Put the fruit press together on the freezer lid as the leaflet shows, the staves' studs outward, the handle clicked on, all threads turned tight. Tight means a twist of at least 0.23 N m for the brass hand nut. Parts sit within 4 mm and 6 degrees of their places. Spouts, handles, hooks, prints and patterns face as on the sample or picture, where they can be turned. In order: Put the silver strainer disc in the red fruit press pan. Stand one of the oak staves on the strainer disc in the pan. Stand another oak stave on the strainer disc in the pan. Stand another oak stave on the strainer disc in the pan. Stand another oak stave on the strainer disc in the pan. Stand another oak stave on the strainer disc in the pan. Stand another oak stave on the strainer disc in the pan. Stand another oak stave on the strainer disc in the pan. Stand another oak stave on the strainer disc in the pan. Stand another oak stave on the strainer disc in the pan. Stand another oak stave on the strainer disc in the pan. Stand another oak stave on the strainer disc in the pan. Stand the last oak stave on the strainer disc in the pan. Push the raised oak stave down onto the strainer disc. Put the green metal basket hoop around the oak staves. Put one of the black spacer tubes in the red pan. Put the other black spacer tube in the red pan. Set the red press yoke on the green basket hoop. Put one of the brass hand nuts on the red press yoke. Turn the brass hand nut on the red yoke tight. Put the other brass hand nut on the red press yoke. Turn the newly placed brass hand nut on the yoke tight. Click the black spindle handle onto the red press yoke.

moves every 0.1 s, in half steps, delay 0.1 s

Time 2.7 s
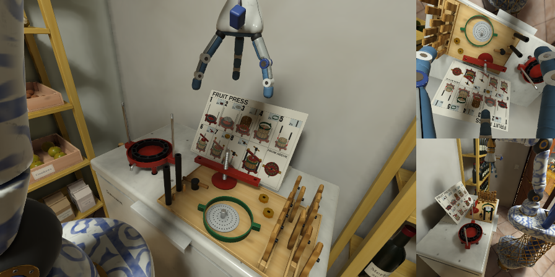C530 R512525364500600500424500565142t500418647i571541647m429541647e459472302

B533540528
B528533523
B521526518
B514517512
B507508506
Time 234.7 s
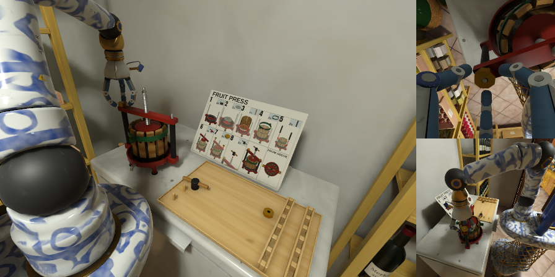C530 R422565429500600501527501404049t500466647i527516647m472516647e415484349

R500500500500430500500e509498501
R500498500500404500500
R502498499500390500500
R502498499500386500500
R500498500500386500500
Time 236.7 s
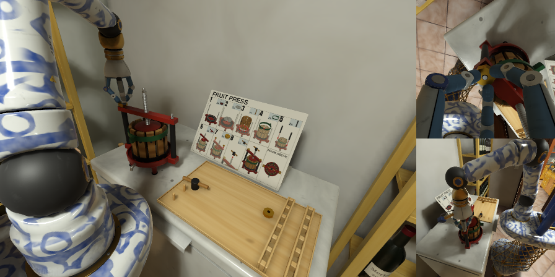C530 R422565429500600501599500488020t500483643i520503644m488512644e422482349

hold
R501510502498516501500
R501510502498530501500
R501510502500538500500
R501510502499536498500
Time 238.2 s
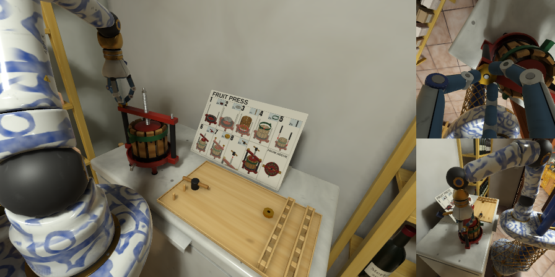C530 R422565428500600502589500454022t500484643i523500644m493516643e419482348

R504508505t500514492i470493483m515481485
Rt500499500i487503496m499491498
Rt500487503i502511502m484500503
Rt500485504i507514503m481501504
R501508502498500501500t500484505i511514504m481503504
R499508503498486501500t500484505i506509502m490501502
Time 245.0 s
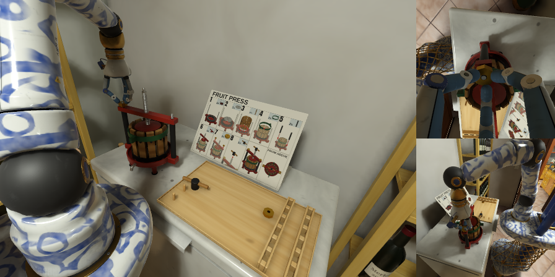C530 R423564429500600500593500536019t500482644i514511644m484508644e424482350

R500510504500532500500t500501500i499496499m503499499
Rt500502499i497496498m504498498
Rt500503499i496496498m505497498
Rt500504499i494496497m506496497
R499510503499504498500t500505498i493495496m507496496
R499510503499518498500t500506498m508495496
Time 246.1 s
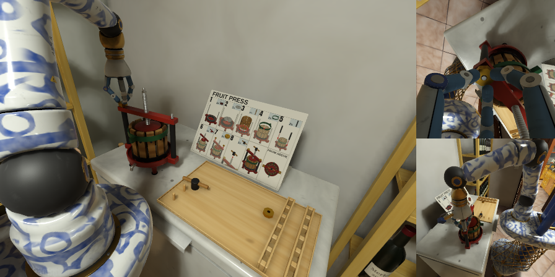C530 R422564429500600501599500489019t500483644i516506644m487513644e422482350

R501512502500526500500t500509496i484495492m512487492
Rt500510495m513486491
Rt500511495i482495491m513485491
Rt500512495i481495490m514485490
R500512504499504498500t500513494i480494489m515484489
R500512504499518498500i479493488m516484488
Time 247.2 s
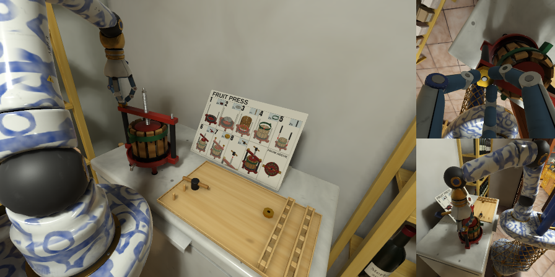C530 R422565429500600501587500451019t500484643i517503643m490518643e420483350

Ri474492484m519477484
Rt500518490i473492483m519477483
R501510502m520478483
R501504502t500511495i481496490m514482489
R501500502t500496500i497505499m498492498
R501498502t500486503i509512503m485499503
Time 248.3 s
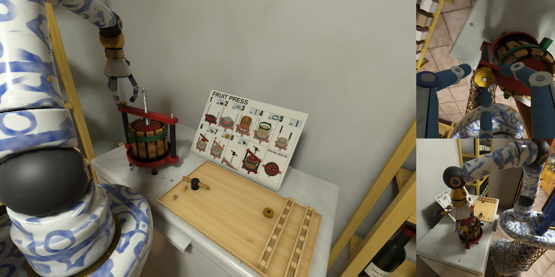C530 R422564430500600500586500449049t500468647i528516647m471517647e420483350

hold
R502488499
R502472499
R500448500
R499424498
R502398495
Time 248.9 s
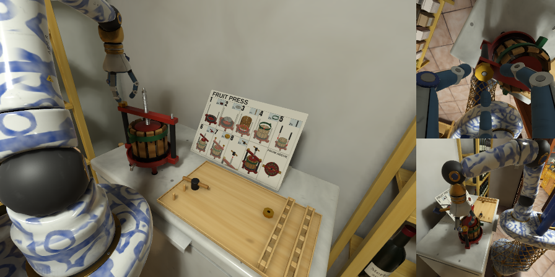C530 R422556430500600501586500449049t500468647i528516647m472516647e421482348

R510386486e509488484
R530412455e518474457
R552452421
R565500401
R571536399
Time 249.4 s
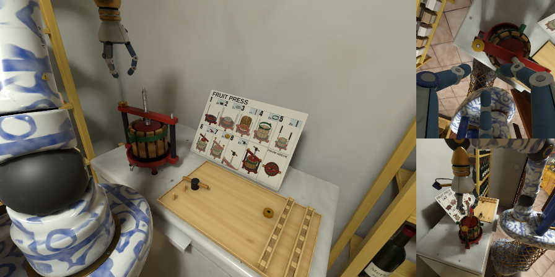C530 R430536418500600501586500449049t500468647i528516647m472516647e429474333

R572554402
R578558405
R585558413499498498500
R590558421
R597560429
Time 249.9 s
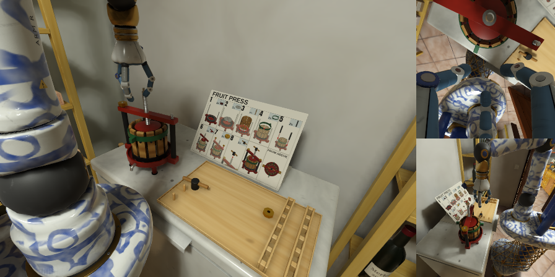C530 R451550393500600501586500450049t500468647i528516647m472516647e444469312

R602560436
R606558446
R608558451497498499500
R612560456
R613560460
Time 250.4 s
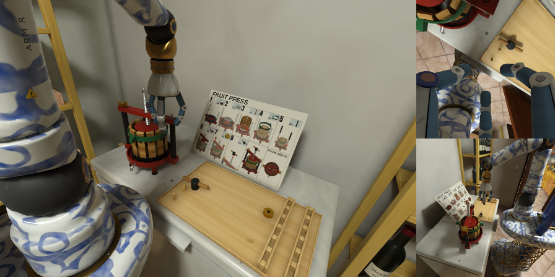C530 R478566378500600500587500450049t500468647i528516647m472516647e446469313

R615558464e478512600
R615556465501500497500
R618556467501498497500
R619560464
R619560464
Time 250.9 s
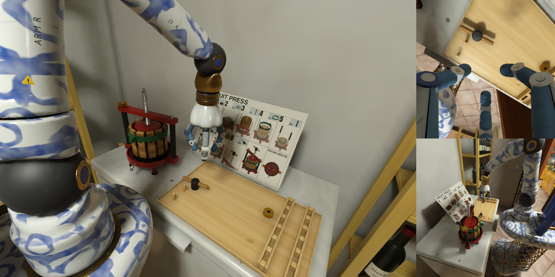C530 R508582367500600500587500451049t500468647i528516647m472516647e448476341

R617558465
R617560465
R617560465501498497500
R615560465
R610560468
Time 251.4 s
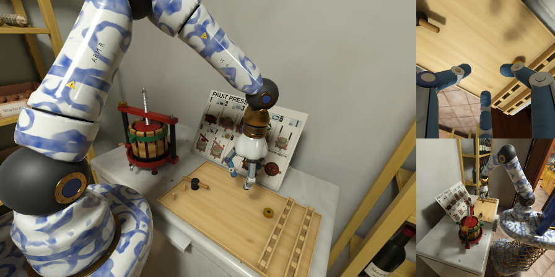C530 R539597357500600499588500452049t500468647i528516647m472516647e474491354

R585564475
R554566484
R528554494
R511538502
R503518503
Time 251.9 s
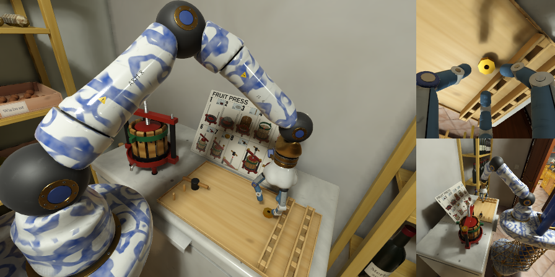C530 R555613351500600499588500452049t500468647i528516647m472516647e489503355

hold
hold
R499500503
hold
R500500500
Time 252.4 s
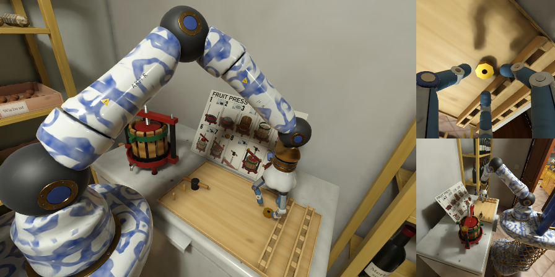C530 R555614352501600500588499452049t500468647i528516647m472516647e489503355

R499508498
R499520498500502500500
R497530499501504502500t500506500i495497500m505497500
R497536499t500511500i491494500m510494500e512522508
R499528498t500512500i490494500m510494500
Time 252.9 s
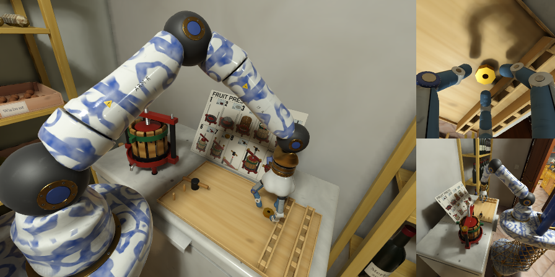C530 R555620351500600500587500450040t500473647i524514647m476514647e491507356

Rt500502499i498499499m502499499
R500502500t500506498i492495497m508495497
Rt500511495i486492493m515492493
Rt500516493i481489490m519489490
Rt500514494
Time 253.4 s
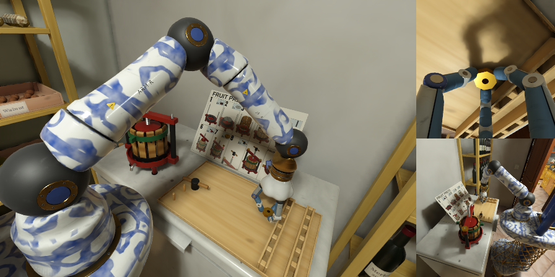C530 R555622351500600500587500450027t500479646i519511646m482511646e491508357

hold
Ri483490491
hold
R500492500t500514494
R500482500
R496464501500494500500
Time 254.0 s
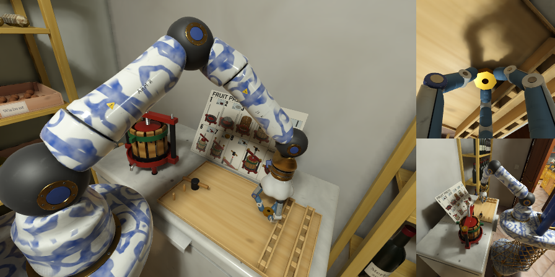C530 R555620351500600500587500450026t500479646i518511645m482511646e491507357

R489444506500484500500
R476436515500464500500
R460444525500438500500
R452452533500420500500
R448456537500412500500
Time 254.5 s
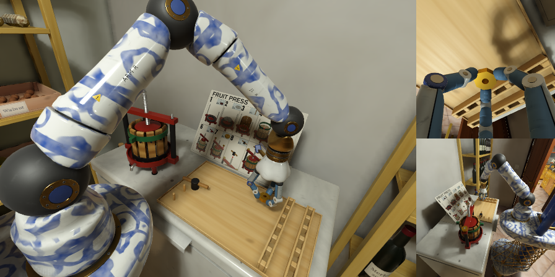C530 R547606356501600500600499490026t500479646i518511645m482511646e481495352

R445460536500412500500
R445460536500412500500m516489491
R445460536500414500500e460464479
R445460536498414501500
R445460536499412503500
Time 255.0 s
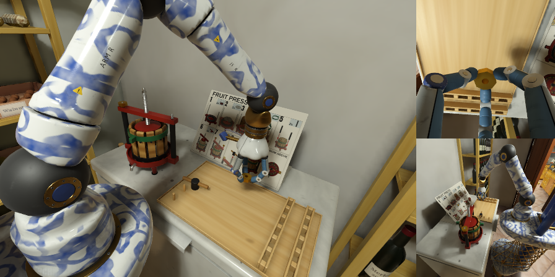C530 R533595366501600500576499565026t500479646i518511645m482511646e470484346

R447460535501412502500
R447458535500412500500
R445460536500414500500
R448460537500414500500
R448460537501412502500
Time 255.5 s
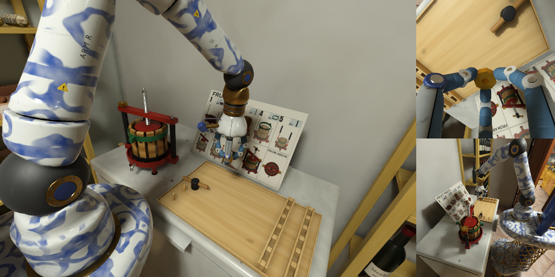C530 R518585376501600500505500600025t500478646i516512645m483511645e461477337

R447460535499414503500i487488492m514488492
R445460536500414500500
R445460536500412500500i489487492m513488492
R447460535500414500500
R448460537500414500500
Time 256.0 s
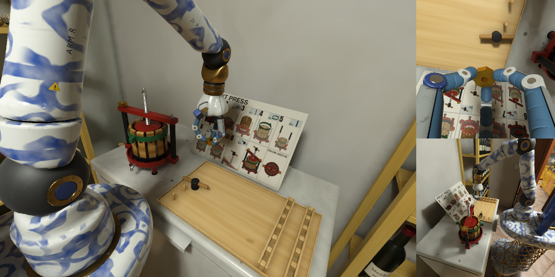C530 R504574385501600500431500573025t500477647i516511645m484511645e455474331

R445460536500412500500
R445460536501412502500i489487493m512488493
R445460536501412502500
R447460535500414500500
R447460535500414500500t500517492i489487493m511487493
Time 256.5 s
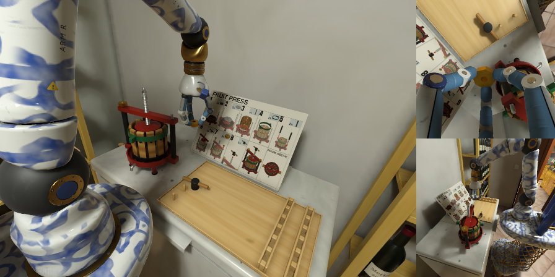C530 R490564395501600501400501501025t500477647i517510645m484510645e451472328

R448460537500412500500
R448460537500414500500
R450464532500420500500
R457468527500430500500i490487493m510488493
R468476523501444502500
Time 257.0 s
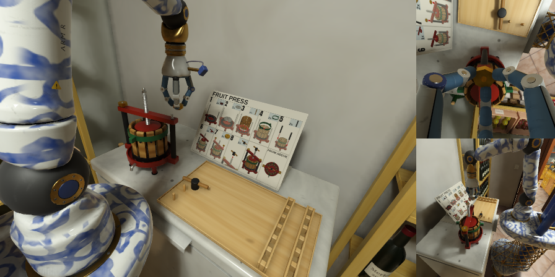C530 R476554404501600501427501432025t500476647i516510645m484510645e449472329

R478484515501464502500
R488492509500482500500
R494496502500492500500i491487494m509488494
hold
hold
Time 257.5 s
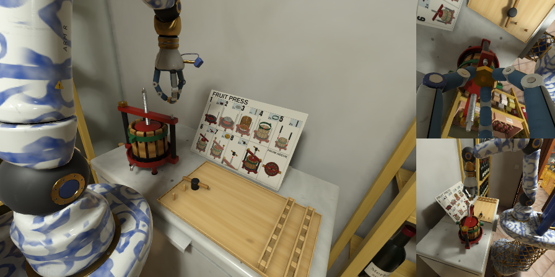C530 R473552406500600501440501420025t500476647i517510645m484510645e449472329

R499512498502502499500
R499526498504502499500
R497538497506500498500
R497538497506500498500t500519491i492487494m508488494
R497532497
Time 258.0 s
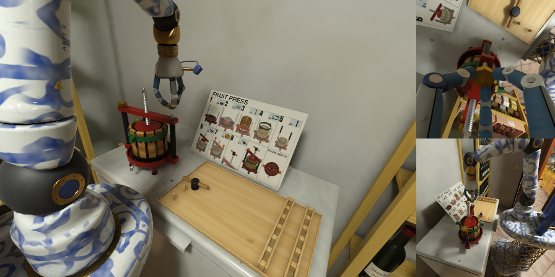C530 R472559406502600504440504420025t500476647i517509645m484509645e448472329

R499524498
R500518500m507487495
R500516500
R500516500
R500514500
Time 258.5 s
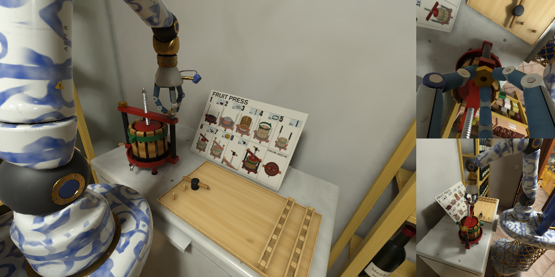C530 R472564405502600504440504420026t500476647i517509645m483509646e449472330

R500508500
hold
R500502500
hold
R500502500500504500500
R500502500499520503500
R501502502497544503500
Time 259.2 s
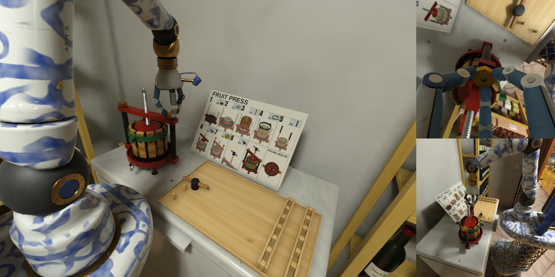C530 R472565405502600504438505422025t500476647i517509645m483509645e449472330

R501502502495576504500
R501502504495604504500
R501502504497618503500e491506516
R503502503498620501500
R503502503498622501500
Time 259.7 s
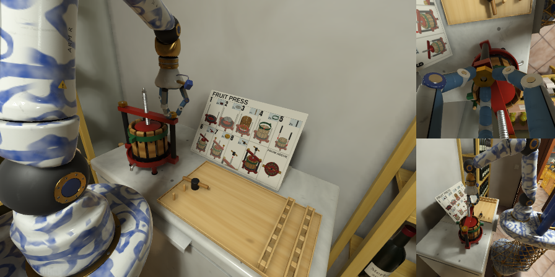C530 R472565406500600501400501492025t500476646i517509645m483509646e448473333

R505502502499622503500
R504502500501622502500
R504502500500622500500
R506502500498622501500
R506502498498622501500
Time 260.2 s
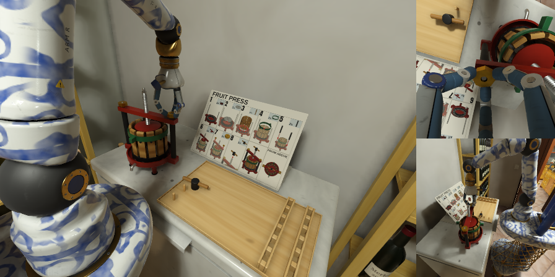C530 R473565407500600501448500585025t500477646i517510645m483510646e447474335

R506502498500622500500
R505502496500622500500
R505502496500624500500
R505502496500622500500
R502502495500622500500
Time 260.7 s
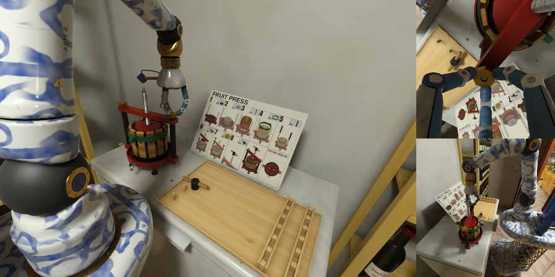C530 R474565407500600500552500585025t500476646i518510645m484510646e445474335

R502502495500624500500
R500502496500622500500
R500502496500620500500
R500502496500622500500
R499502496500622500500t500519491m506487494e484500504
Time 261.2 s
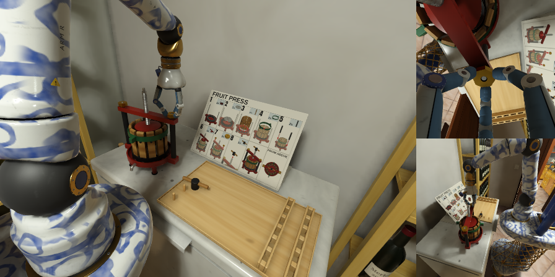C530 R474565406500600500600500492025t500476646i518509645m484509646e443474335

R499502496500622500500
R497502499500622500500
R497502499500622500500
R498502501500616500500
R498502501500592500500
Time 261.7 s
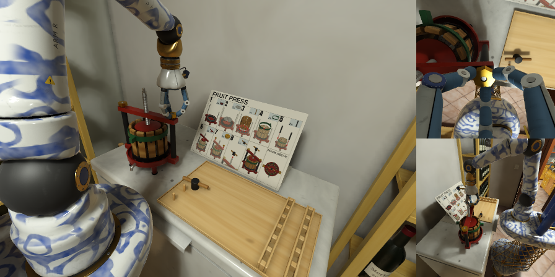C530 R473565405500600501538501407026t500476646i517509645m484510645e440474336

R500502500498564501500
R500502500498534501500
hold
hold
Rt500515494i493492496m505490496
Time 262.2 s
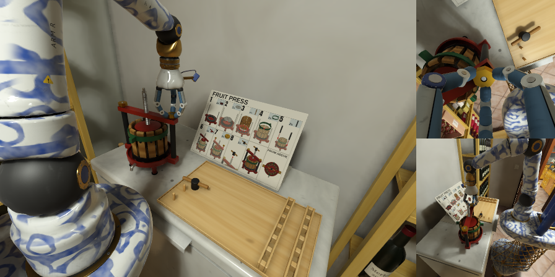C530 R473565405500600500499500400025t500476646i517509645m483509645e439474337

R501500502t500505498i498497499m502497499
Rt500499500i501500500m499500500
R500500500i502500500m499500500
Rt500498500i502500500m498500500
R502500499500496500500t500498500i503500500m498500500
R501500502500480500500t500495500i506503500m493503500
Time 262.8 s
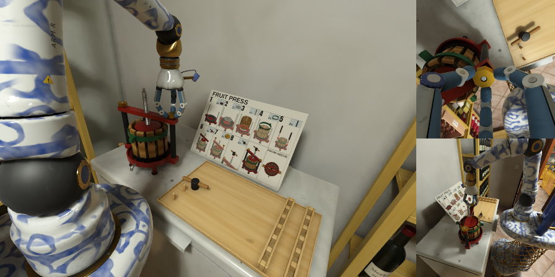C530 R473565405500600500499500400030t500474646i519511646m482511646e440474337

R501498502500458500500t500495500i506503500m493504500
R501498502500428500500t500497500i505503501m494504501
R501498502500402500500i503502501
R501498502502388499500
R503498501502382499500
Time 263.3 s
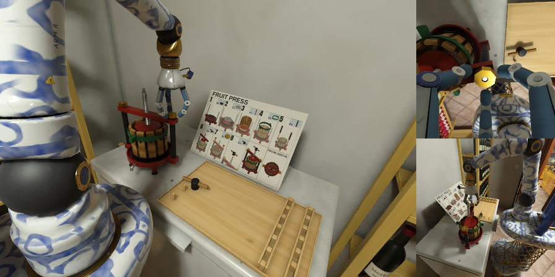C530 R473565406500600500556500417043t500469646i525514646m475515646e441474336

R502498499500382500500i501501500
R500500500500382500500
R500500500500382500500
R500500500500384500500
R500498500500382500500
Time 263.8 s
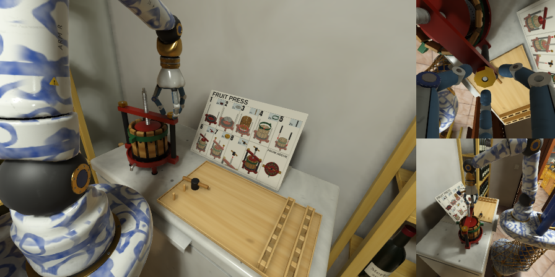C530 R473565406500600501600500510045t500469646i526515646m474515647e444474335

R500498500500382500500
R500500500500382500500
R500500500500384500500
R500500500500384500500
R500500500500382500500
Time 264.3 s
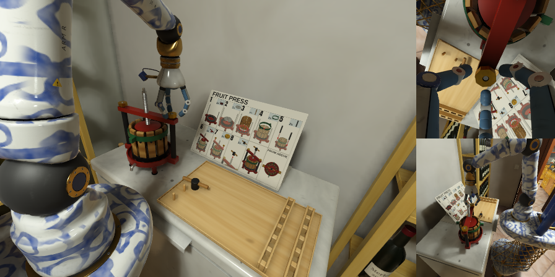C530 R473565406500600501539499592045t500469646i526515646m474515647e446474334

R500500500500382500500
R500500500500384500500
R502498499500384500500
R502498499500382500500
R500500500500382500500
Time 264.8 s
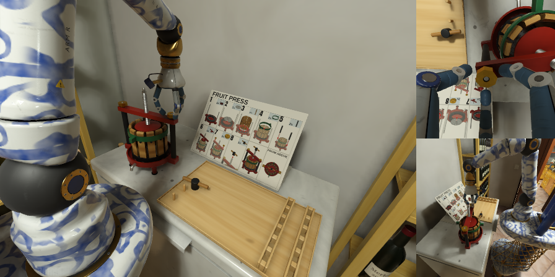C530 R473565406500600500437500578045t500469646i526515646m474515647e448474334

R500500500500384500500
R500500500502384499500e497500499
R500500500502384499500
R498500501500382500500
R500502500499388498500t500503500i498499500m502498500
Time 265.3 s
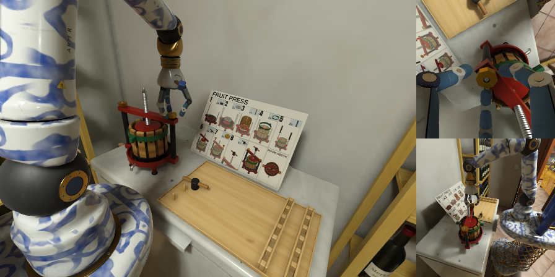C530 R473565406500600501402500482045t500469646i526515646m474515647e449474334

R500502500500412500500t500508500i493496500m507496500
R499500498500442500500t500512500i490494500m510494500
R502498499500468500500t500501499i498499499m502499499
Rt500504498i494496497m507496497
R502500499t500506497i490494495m512494494
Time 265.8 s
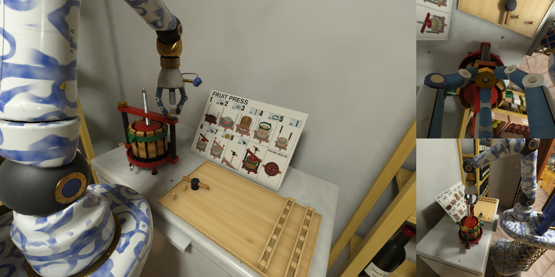C530 R473565406500600500429500430032t500477646i520512646m478512647e450474333

R500500500500504500500t500506498i492495497m510494496
R500500500500522500500t500505498i491495496m511494495
R500500500500544500500t500505498
R502500499500574500500
R502500499500602500500
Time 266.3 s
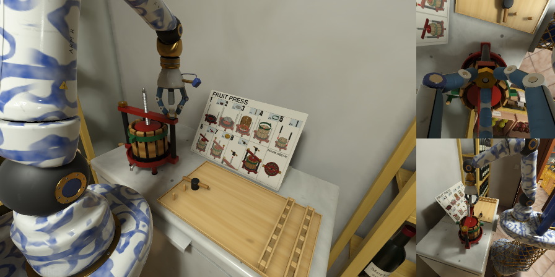C530 R473565406500600500415500448028t500479645i519511645m480512646e449474334

R500500500500616500500t500506498i491495496m511493495
R502500499500620500500t500507497i489494495m513492494
R502500499500620500500t500508497i487493494m514490493
R503500501500620500500t500508496i486493493m514490492
R503500501500620500500
